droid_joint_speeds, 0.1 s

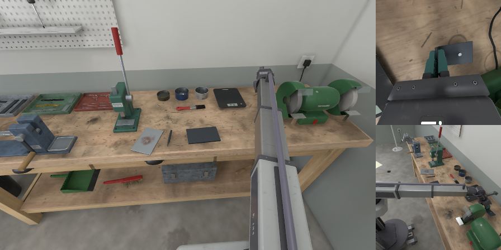R joints 20 227 227 -12 -56 -16, 937 -355 59, 47 -35 -81, -10 -94 34, 5. Torso joints 589. Base. Camera 38 165 625, 73 -4 -68, -6 -100 0

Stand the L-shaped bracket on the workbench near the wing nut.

[0.00, 0.001, 0.001, 0.00, 0.01, 0.00, 1.00, 0.099, 0.000, 0.000, 0.00]
